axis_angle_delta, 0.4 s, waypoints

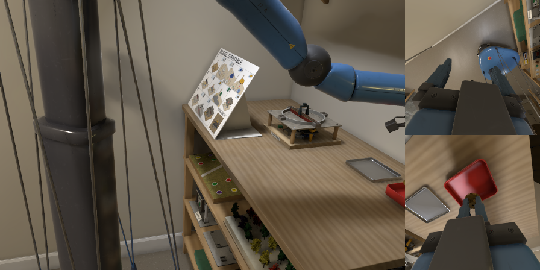R 267 -760 938, 0 1 -100, -94 -33 0, 15. L 338 416 974, 0 0 -100, 0 -100 0, 94. Base. Camera -678 -551 1367, 85 36 -39, 40 -92 4

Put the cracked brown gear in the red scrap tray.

right position: -0.2 -0.3 0.0; rotation: -0.27 0.12 -0.96 0.5; gripper: 0.0
left position: 0.0 0.0 0.0
base: 0.0 0.0 0.0
